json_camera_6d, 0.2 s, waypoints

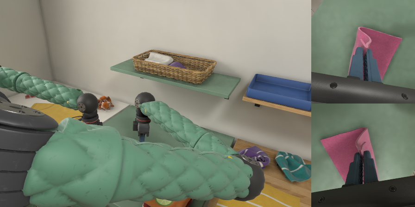R -65 190 1050, -10 94 33, 10 34 -93, 4. L -269 194 1031, 7 93 35, -9 -35 93, 4. Base. Camera 1558, 3 -89 -46
{"right": {"position": [-0.065, 0.190, 1.050], "rotation": [0.990, 0.056, 0.127, 0.100, 0.343, -0.934], "gripper": 0.004}, "left": {"position": [-0.269, 0.194, 1.031], "rotation": [-0.994, 0.094, -0.058, -0.088, -0.347, 0.934], "gripper": 0.004}, "base": [0.000, 0.000, 0.000]}

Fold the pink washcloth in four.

{"right": {"position": [-0.066, 0.193, 1.066], "rotation": [0.990, 0.054, 0.130, 0.110, 0.281, -0.953], "gripper": 0.000}, "left": {"position": [-0.272, 0.197, 1.046], "rotation": [-0.993, 0.100, -0.067, -0.093, -0.286, 0.954], "gripper": 0.000}, "base": [0.000, 0.000, 0.000]}
